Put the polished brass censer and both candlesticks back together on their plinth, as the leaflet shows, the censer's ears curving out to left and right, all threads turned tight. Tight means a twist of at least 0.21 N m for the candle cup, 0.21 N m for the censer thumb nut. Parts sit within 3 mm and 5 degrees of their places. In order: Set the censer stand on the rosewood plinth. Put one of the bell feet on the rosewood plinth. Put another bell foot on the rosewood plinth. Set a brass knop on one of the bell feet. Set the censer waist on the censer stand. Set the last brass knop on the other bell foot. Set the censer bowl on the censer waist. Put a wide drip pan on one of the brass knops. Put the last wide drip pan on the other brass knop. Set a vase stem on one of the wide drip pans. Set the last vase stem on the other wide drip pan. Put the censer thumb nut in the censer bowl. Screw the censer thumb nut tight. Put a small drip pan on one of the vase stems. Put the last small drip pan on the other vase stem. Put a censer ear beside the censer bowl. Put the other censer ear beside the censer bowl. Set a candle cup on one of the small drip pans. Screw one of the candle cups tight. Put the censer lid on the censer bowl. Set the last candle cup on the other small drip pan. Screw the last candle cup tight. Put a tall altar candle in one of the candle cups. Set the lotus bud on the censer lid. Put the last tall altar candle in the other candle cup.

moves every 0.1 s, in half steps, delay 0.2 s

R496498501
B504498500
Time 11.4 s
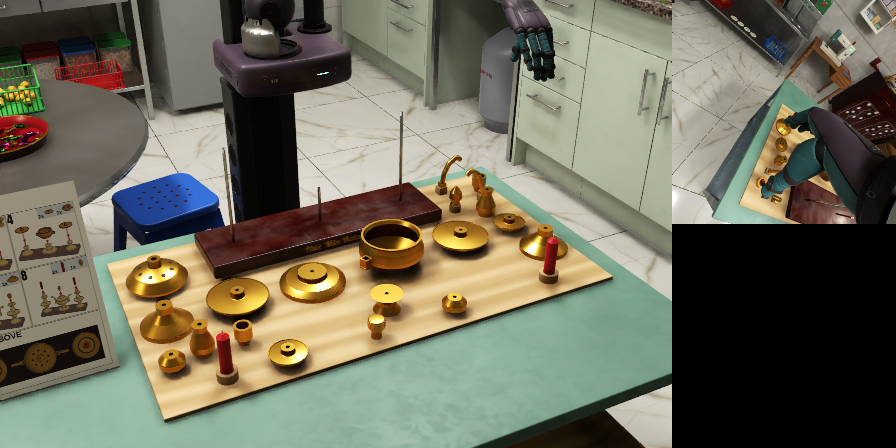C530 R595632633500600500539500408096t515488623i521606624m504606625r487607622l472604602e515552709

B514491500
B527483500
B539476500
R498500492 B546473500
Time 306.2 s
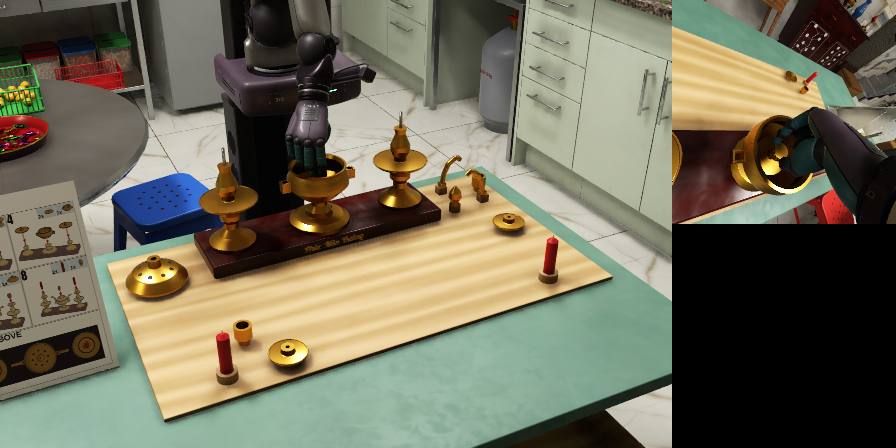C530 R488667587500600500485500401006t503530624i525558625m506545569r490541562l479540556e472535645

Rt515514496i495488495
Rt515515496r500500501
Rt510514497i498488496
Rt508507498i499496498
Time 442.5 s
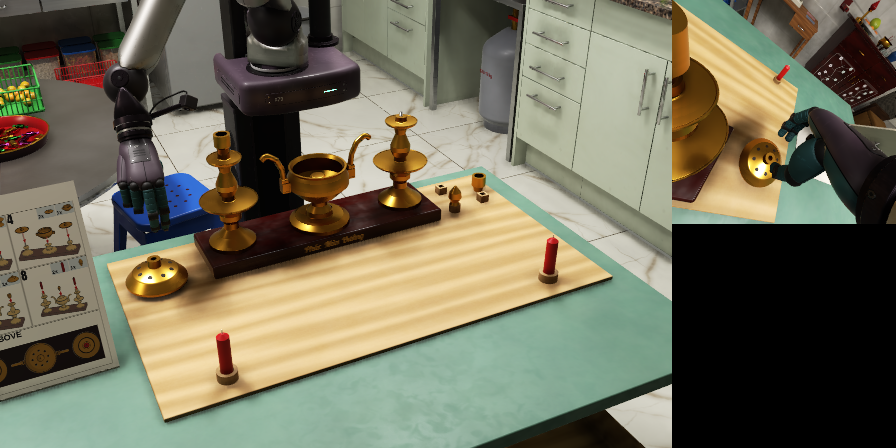C530 R416673547500600500534500406043t514518624i524575625m506575625r490540566l478539560e438555618

R494534499
hold
hold
hold
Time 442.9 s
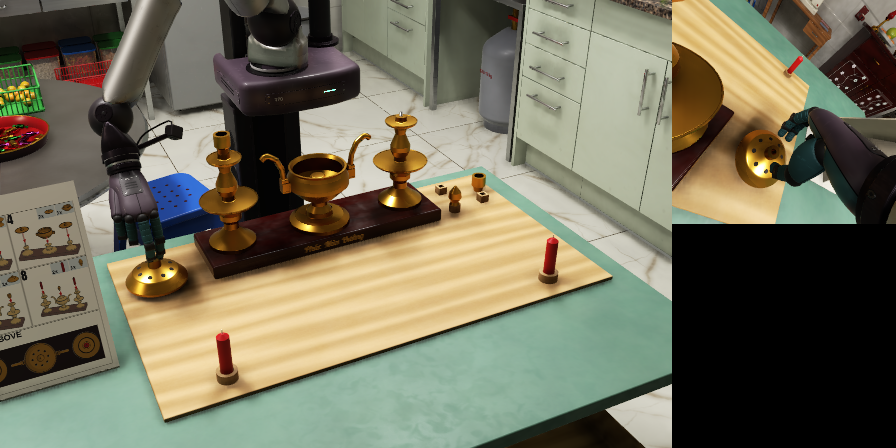C530 R413681545500600501540500408043t514518624i524575625m506575625r490540566l478539560e433562614

hold
hold
R502498502
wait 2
R504512503t501504500i500496500m500495500
R504526503e494516489
R502534502498500500500t500504500i500496500m500495500e490522486
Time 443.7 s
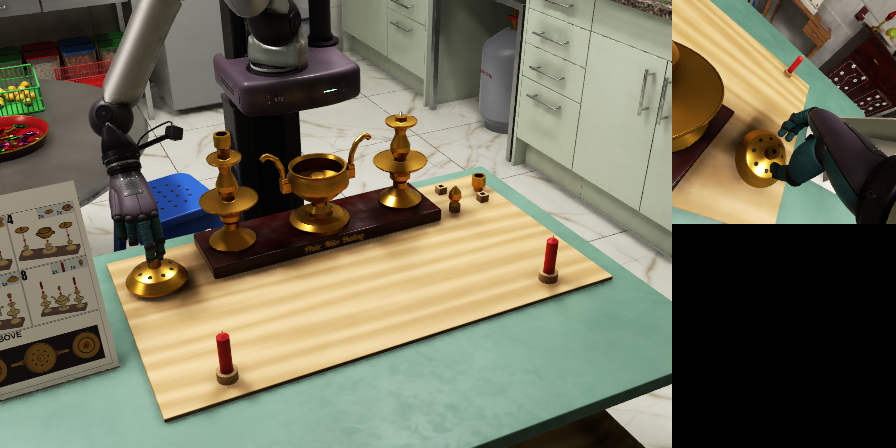C530 R414682545500600500540500408041t515518624i524575625m506575625r490540566l478539560e433562614

R502530502t500504500i500496500m500495500
R500518502i500496500m500495500
Rt500503500i500496500m500495500
Rt500503500i500496500m500495500
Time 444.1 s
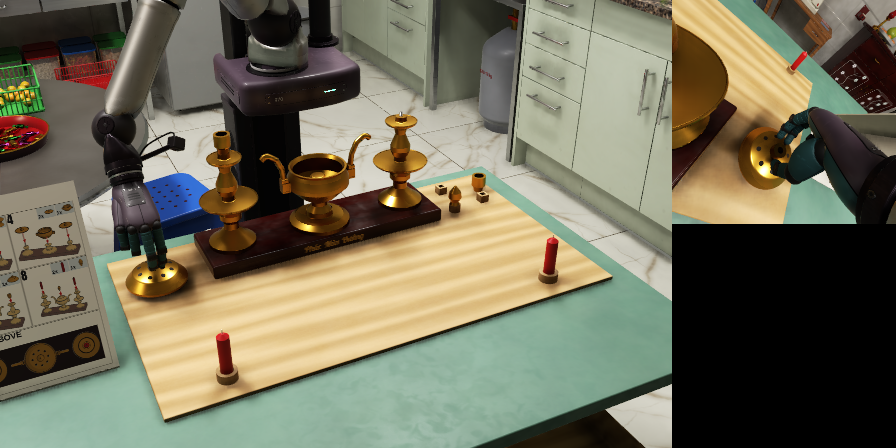C530 R414687546500600500540500408030t515523624i524569625m506568625r490540566l478539560e431565612

R502498502t500503500i500496500m500495500
Rt500504500i500496500m500495500
Rt500504500i500496500m500495500
Rt500504500i500496500m500500499
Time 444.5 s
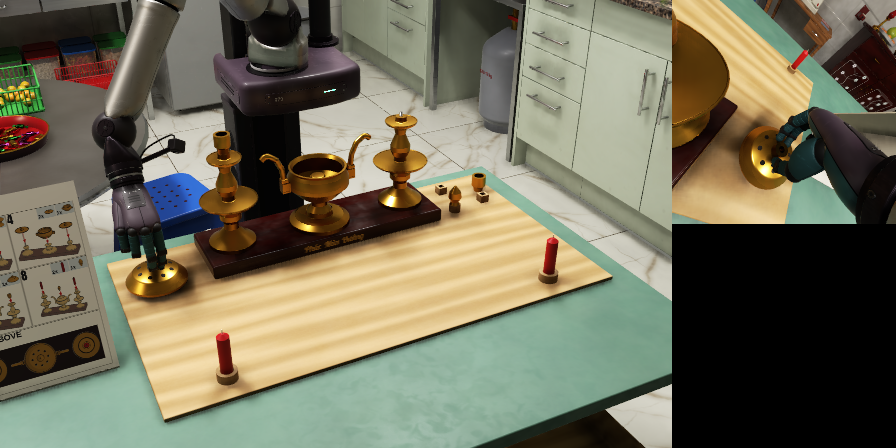C530 R414687545500600500540500408022t515527624i524564625m506562625r490540566l478539560e431565612

Rt500499500i500496500m500501499
Ri500496500
Rt500501500i499500500
Rt501509498i499497499m500496499r500500499l501500499
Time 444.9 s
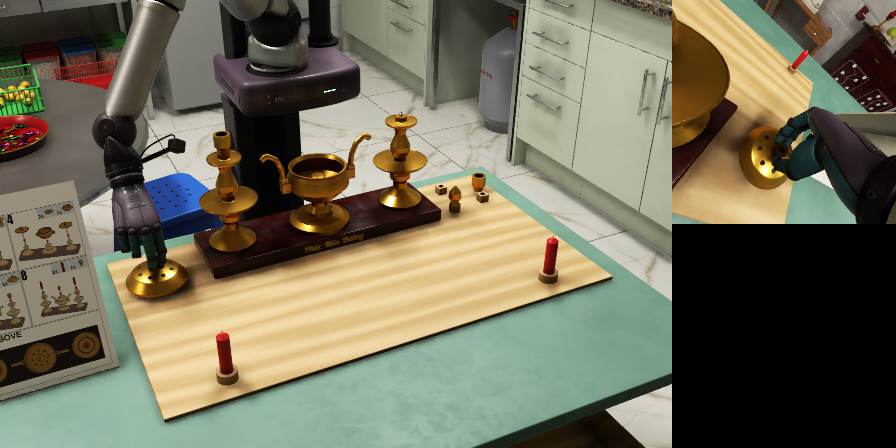C530 R414687545500600500540500408019t515528624i524561626m506563625r490540566l478539560e431565612

Rt501511498m500495499r500500497l501500497
Ri500496499
Rt500510497i499495498m500495498r500500497
Rt500512497i499494498m499494498r500500497l501500497
Rt501513496m499493497
Ri499494498r500500497
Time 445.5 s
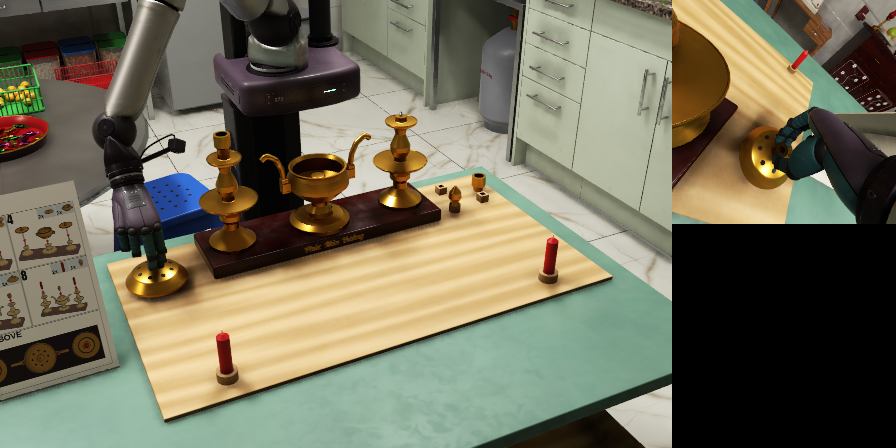C530 R414687546500600500540500408016t515530624i524560625m506562625r490540562l479539556e431565612

Rr500500497l500500498
Rl500500498
R502494500
R505476495500498500500r500501498l500501498
R513456486
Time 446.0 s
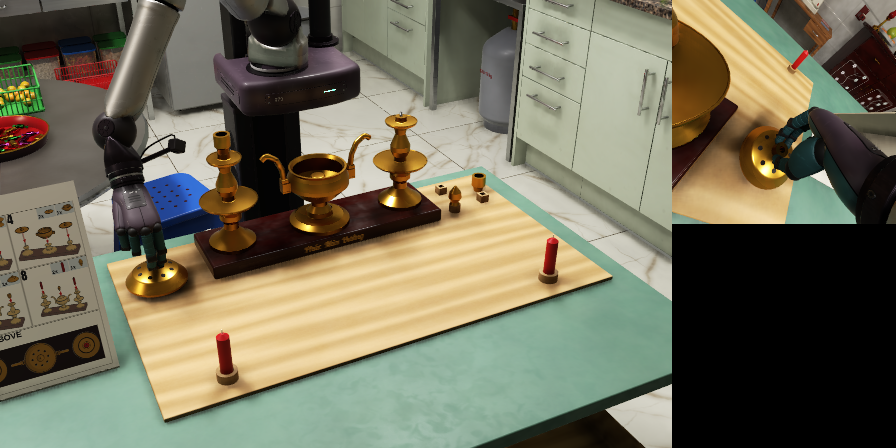C530 R414687546500600500540500408015t515530624i524560625m506561625r491540559l479539553e431565611

R529442460500492500500t501515496i499493498m500492497
R548438435500486502500t501517495i498492497r499501499l500501499
R564440416500482502500t501519494i498491497m500490496
R572442413500482500500r499501499l500501500
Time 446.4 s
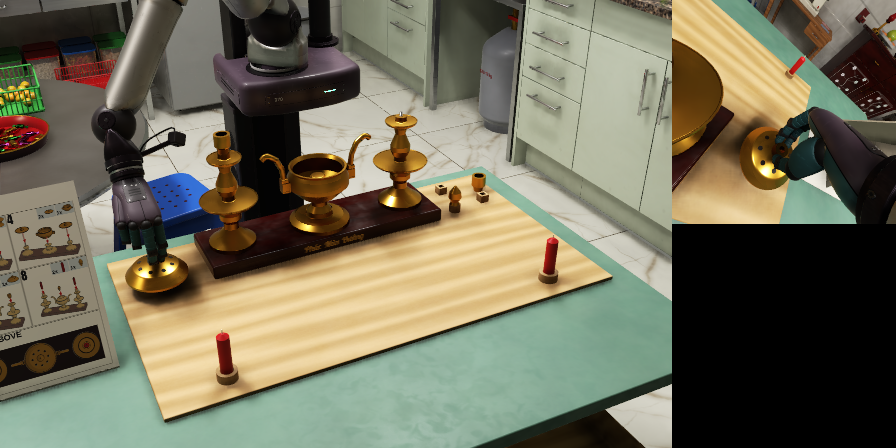C530 R417681541501600500543500410015t515530624i524560625m506561625r491541557l479540551e436563611

R586440430500480500500r500502499l500501500
R594438450500478500500
R605436482498478500500e557474508
R608440511498478500500
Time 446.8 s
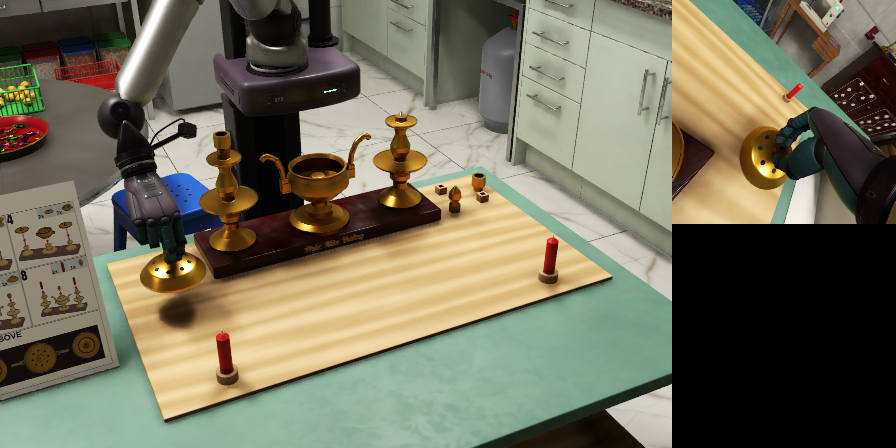C530 R428672528500600500552500414015t515531624i523560625m506561625r490542556l478541551e443563608

R609444538498480500500
R607448551500480500500
R605450559500482500500
R605452561500482500500
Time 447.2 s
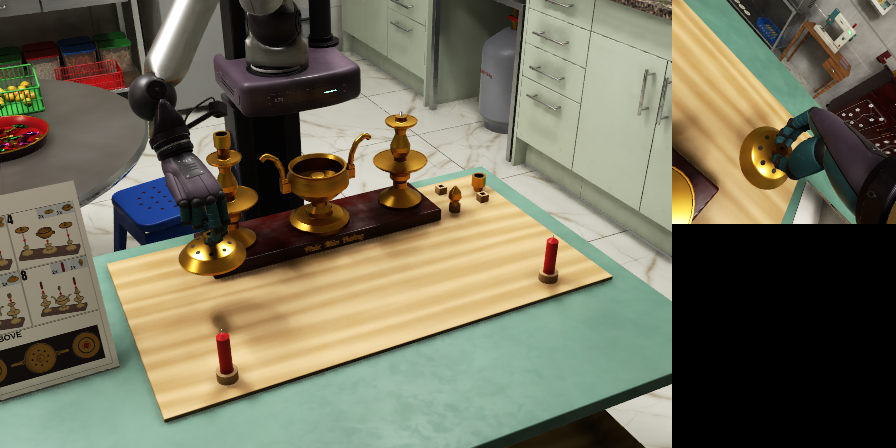C530 R447662527500600499563500422015t515531624i523560625m506561625r490543556l478542551e453557612

R605452561500482500500
R605452559500480500500
R603450559502480500500
R603450561502480498500e539464554
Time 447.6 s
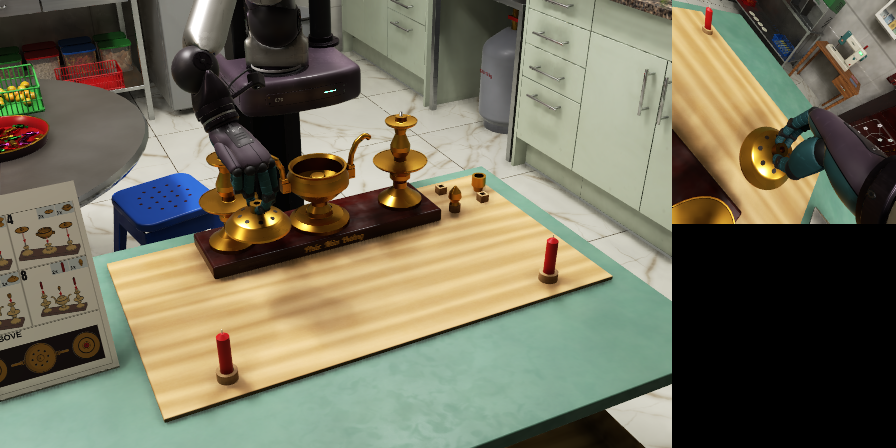C530 R468653539500600499572500431015t515531624i523560625m506561625r490543556l478542551e461545624

R602452565500480498500
R595456572500480500500
R576464587500480500500
R551472604500478500500
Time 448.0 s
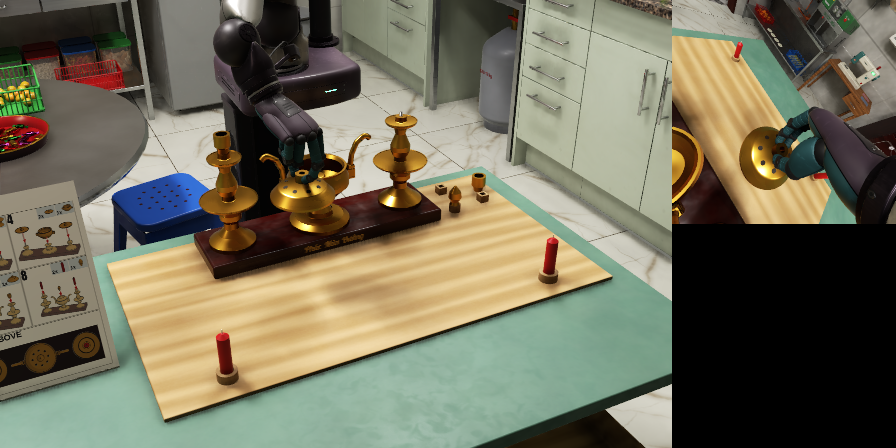C530 R487645549500600499580499440015t515531624i523560625m506561625r490543556l478542551e467539635

R512488616500478500500
R483500621500478500500
R461510617502480498500
R457516608502482498500
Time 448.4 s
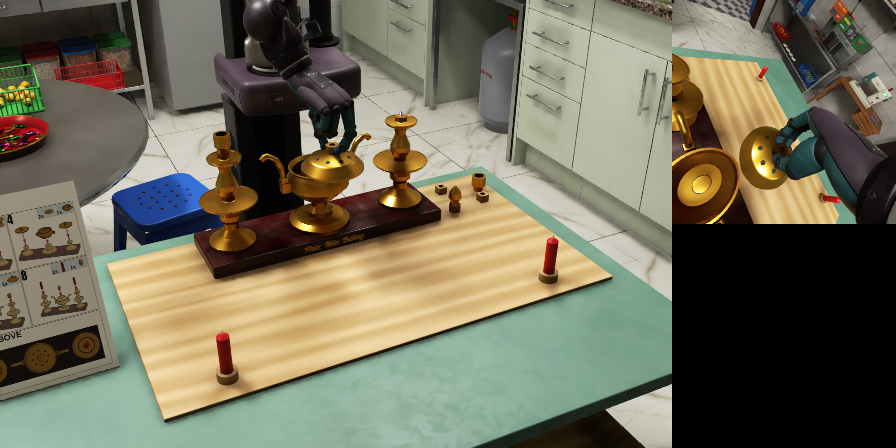C530 R495641568500600499588500452015t515531624i523560625m506561625r490543556l478542551e466533648

R466526579502486500500
R478530547
R488524520
Rt500518494m500489495
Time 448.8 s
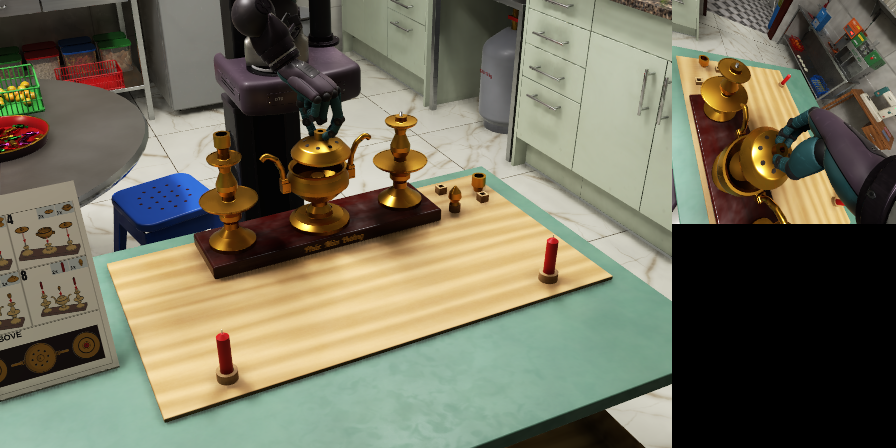C530 R489645585500600499592500461015t515531624i523560625m506561625r490543556l478542551e464531655

hold
hold
hold
hold
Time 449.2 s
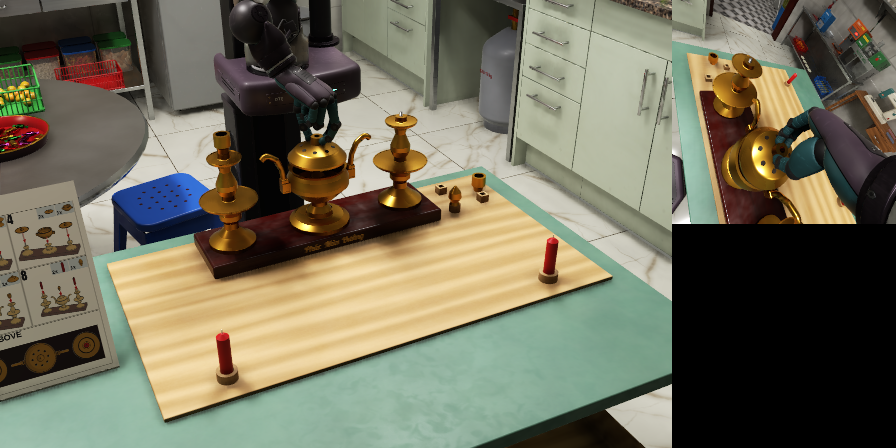C530 R488647587500600500592500461015t514531624i523559625m506561625r490543556l478542551e464532654

R498498502
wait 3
R498500502
R497504504
R499508504
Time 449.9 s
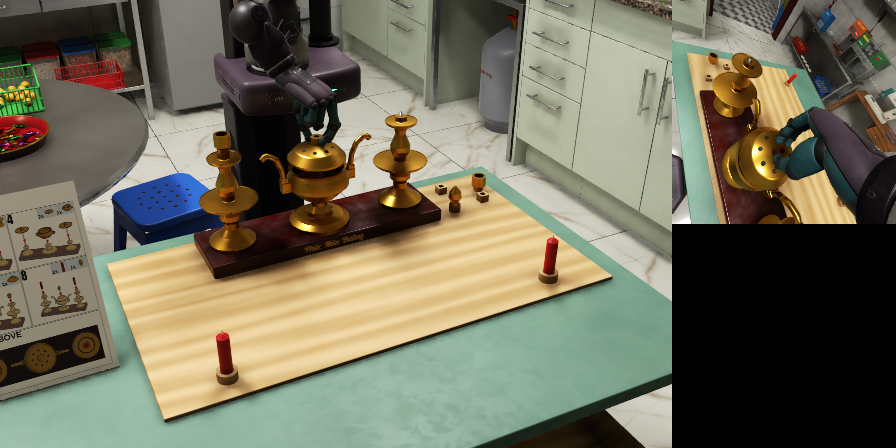C530 R488648587500600500592500461015t514531624i523559625m506561625r490543556l478542551e464532654

R499508504
R500508502
R498506502
R500506502
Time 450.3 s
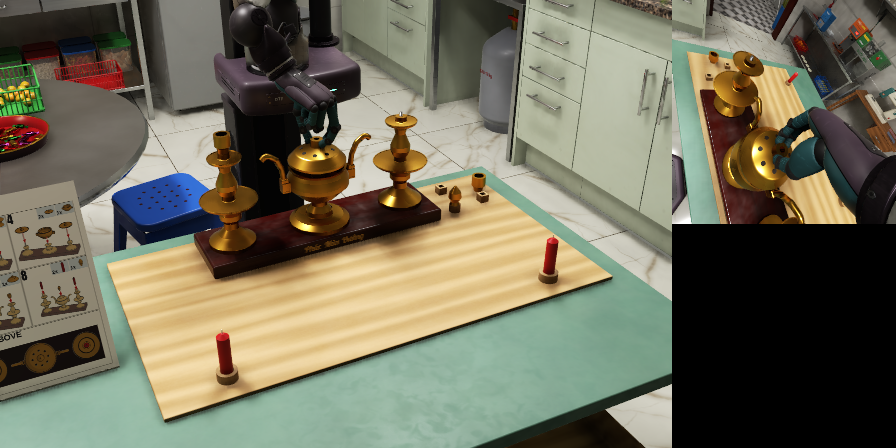C530 R488649587500600500592500461015t514531624i523559625m506561625r490543556l478542551e464532652

R500506502
R499508504
hold
Rt502518494i499493497
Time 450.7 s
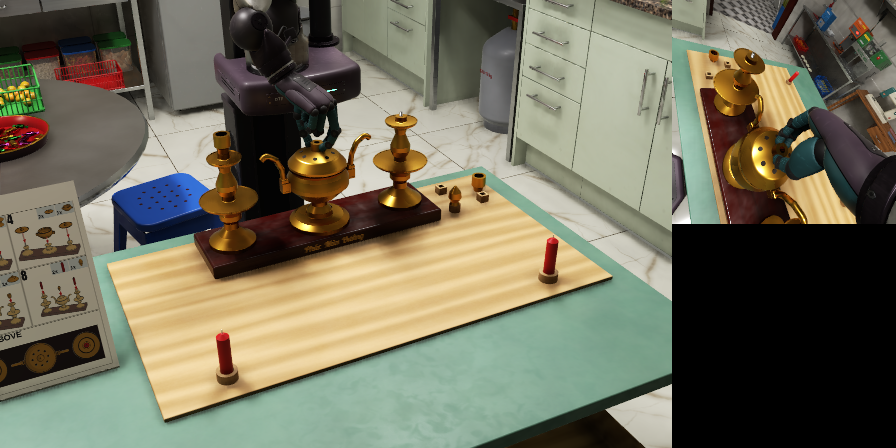C530 R488651587500600500592500461015t514531624i523559625m506561625r490543556l478542551e464533651

R498498502
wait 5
R497498504
hold
hold
R498498502
